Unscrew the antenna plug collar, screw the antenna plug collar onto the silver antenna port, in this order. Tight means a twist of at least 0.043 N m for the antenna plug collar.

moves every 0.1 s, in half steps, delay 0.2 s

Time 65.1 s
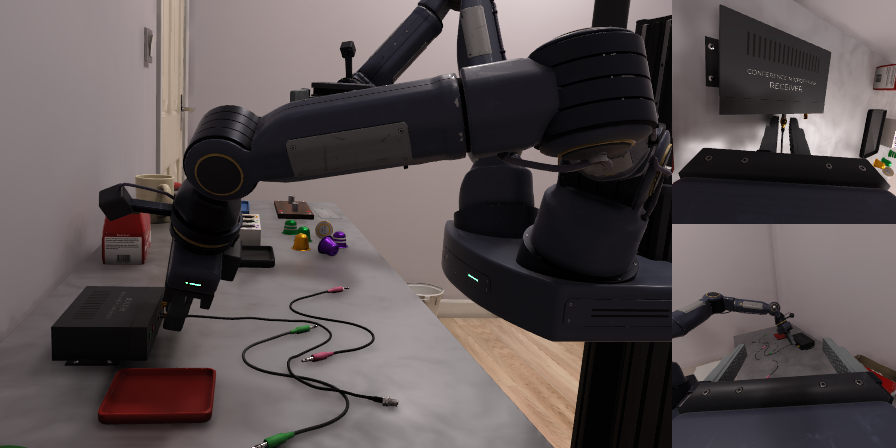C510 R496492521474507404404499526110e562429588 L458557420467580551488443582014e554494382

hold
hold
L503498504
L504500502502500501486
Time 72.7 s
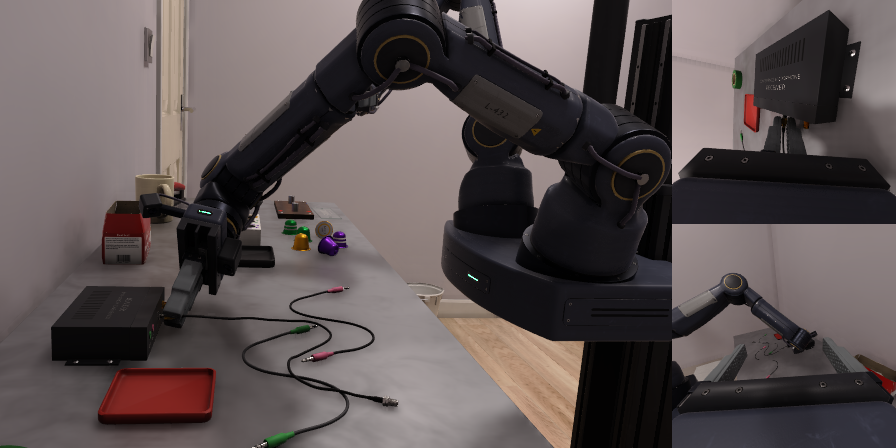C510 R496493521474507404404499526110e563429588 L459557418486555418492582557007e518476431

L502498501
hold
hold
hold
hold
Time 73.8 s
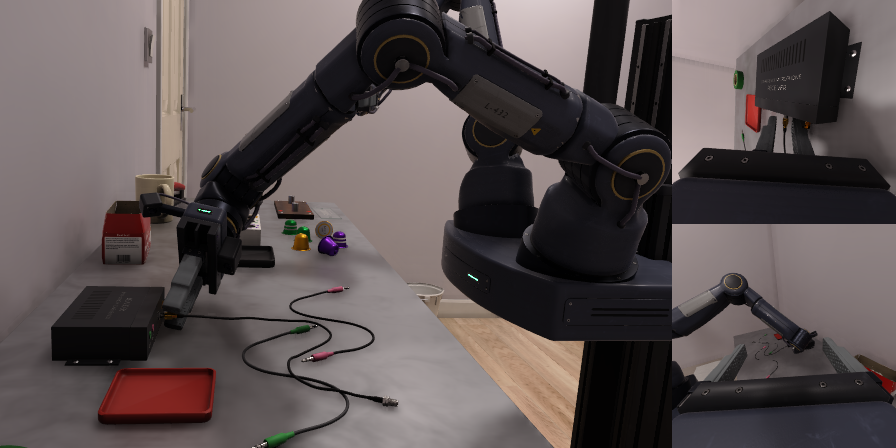C510 R496492521474507404404499526110e562429588 L459556418486556418492582557021e518476430

L504502502556500508500
L504502502581500511500
L503502504596500514500
L502500505604500516500
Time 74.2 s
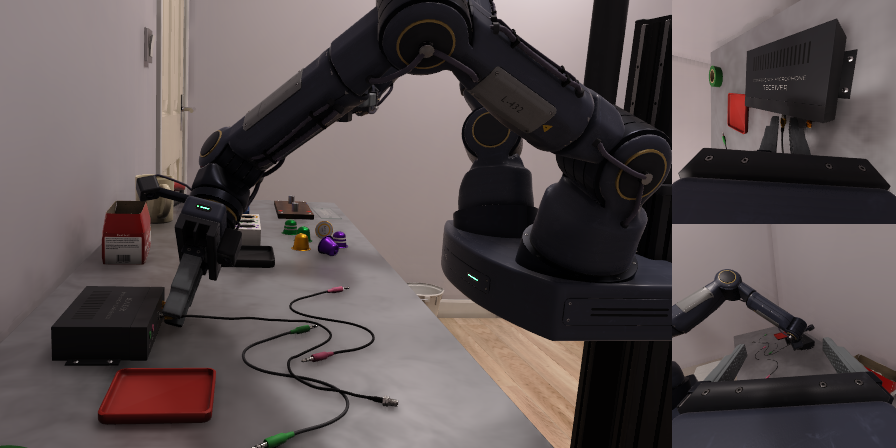C510 R496493521474507404404499526110e562429588 L459557419483577438489561578014e523472423

L500500504608500516500e599554368
L498498504608500516500
L498496504608500516500
L499494502603500517500
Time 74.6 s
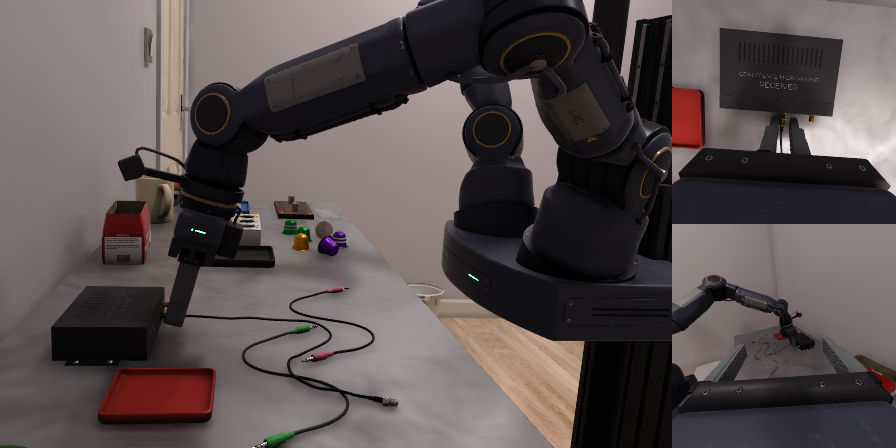C510 R497492521474507404404499526110e562429588 L459558420474596505486491599014e542473397

L501494503589500515500
L502496501570498512500
L501498503547500508500e511594496
hold
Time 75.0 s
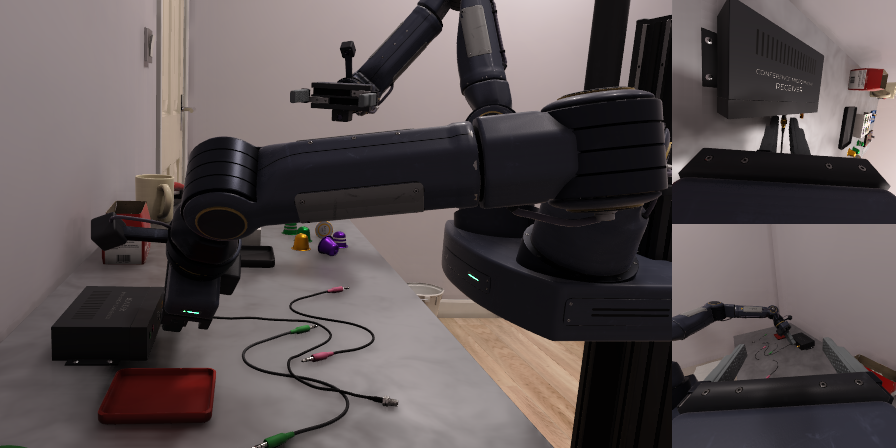C510 R496493521474507404404499526110e562429588 L458557420465568565490429569014e556502380

L502498501506500501500
hold
hold
L501500503500500500486
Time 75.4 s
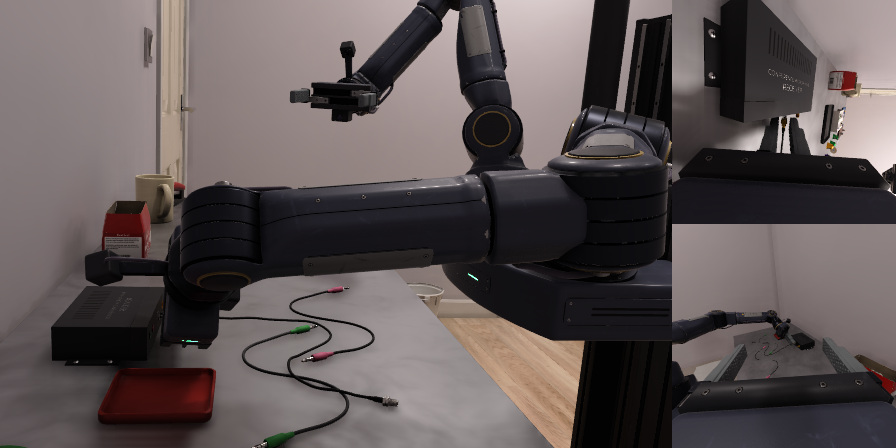C510 R496493521474507404404499526110e562429588 L458556420463556574492419557014e558513380

hold
hold
hold
hold
hold
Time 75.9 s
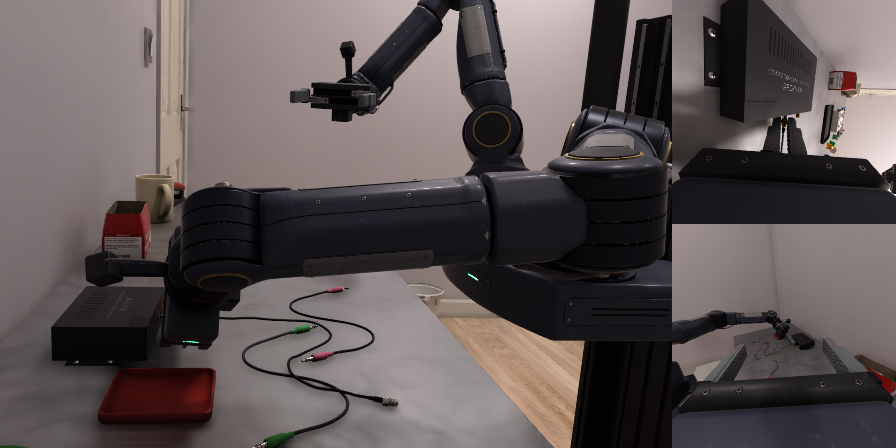C510 R496493521474507404404499527110e562429588 L458557420463556574492418557008e558513380

L502498501489500499500
L502500501469500496500
L502502501444500492500
L503502499421500488500
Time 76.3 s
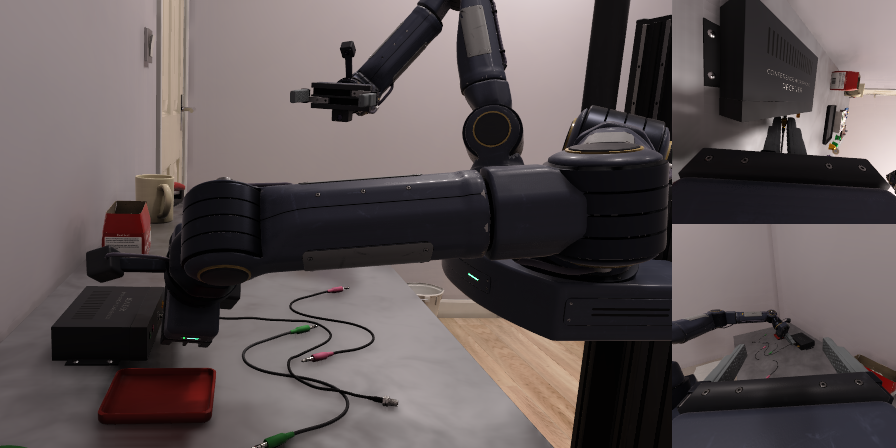C510 R496493521474507404404499527110e562429588 L458557420464560571491422562008e558512380

L503502499407502485500
L503502499399502483500e429364585
L503502499394502483500
L504500497396502484500
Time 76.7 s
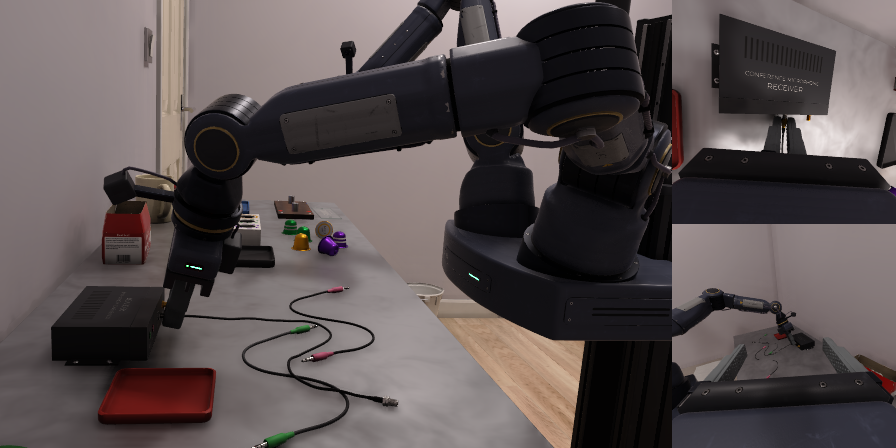C510 R497493521473507404404499527110e562429588 L458557419471593522486473595007e551486386

L504500497398502485500e403472624
L503498499402500487500
L502496501417500488500
L502496501434502490500
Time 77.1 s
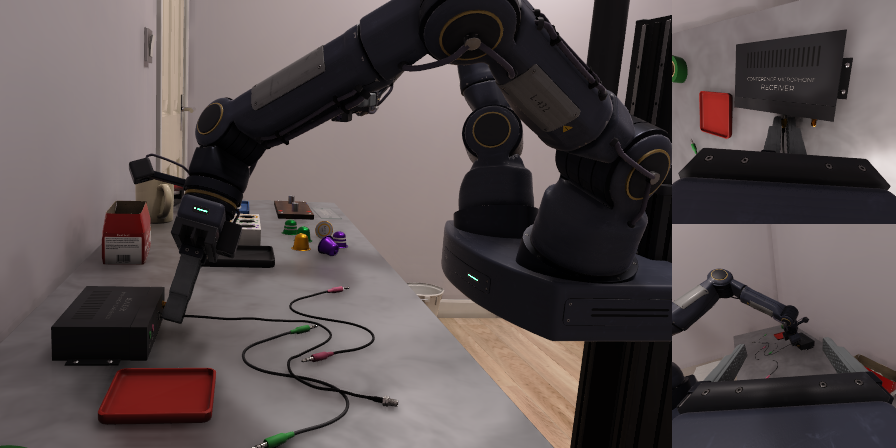C510 R496493521473507404404499527110e562429588 L459557418482584449488550586007e531469411

L501496503458502495500
L503496504481500497500
hold
L503498504500500500500
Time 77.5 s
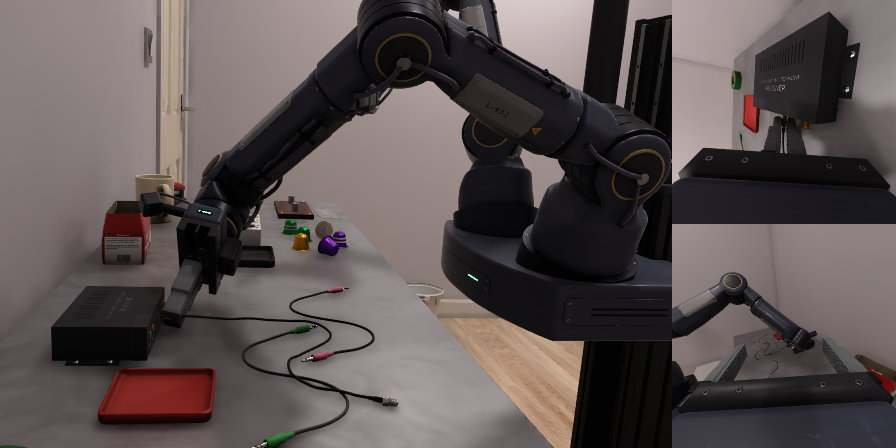C510 R496493521474507404404499526110e562429588 L459557418486556418492582557007e518475430

hold
hold
L502498501
hold
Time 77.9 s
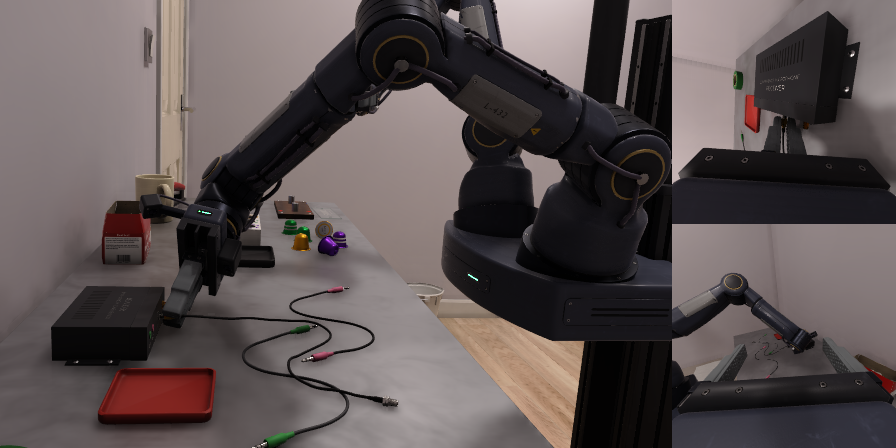C510 R496493521473507404404499527110e563429588 L459557418486556418492582557007e518476431

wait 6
L503498499500500500515
L503498499500500500507
hold
hold
hold
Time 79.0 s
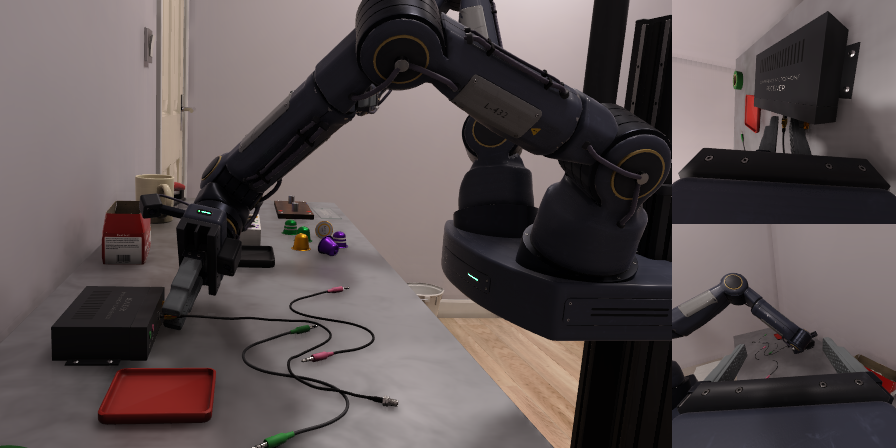C510 R496493521474507404404499527110e562429588 L459556418486555418492582557021e518476431

hold
L502500501504500502500
L501500503522500504500
L501500503546500507500
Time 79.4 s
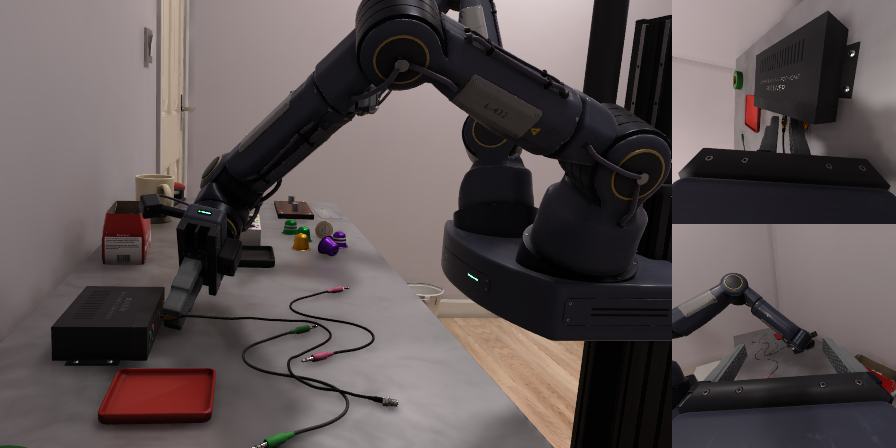C510 R496493521474507404404499526110e562429588 L459557418486556419492581558014e518475430

L504502502572500509500
L504502502592500512500
L503500504602500515500
L502500505606500515500e598538370
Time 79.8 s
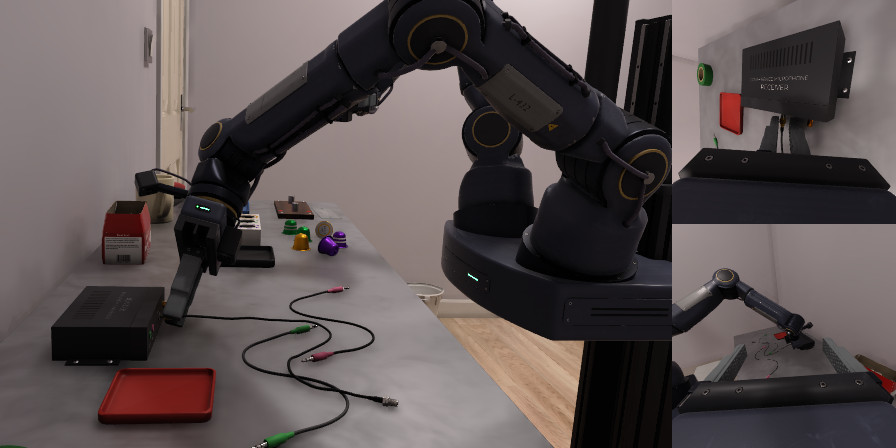C510 R496493521474507404404499526110e562429588 L459558419482582446488553584014e525470419

L499498506608500516500
L498496504610500517500
L498496504603500517500
L499496502593500515500
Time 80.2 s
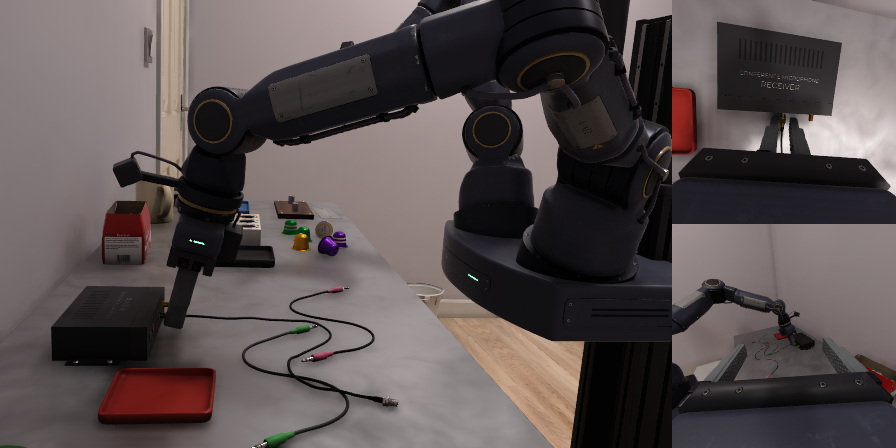C510 R496493521474507404404499526110e562429588 L459557420472594518486477596014e545476393

L500496500579500512500
L502496501558500509500e518616491
L503498504533500505500
hold
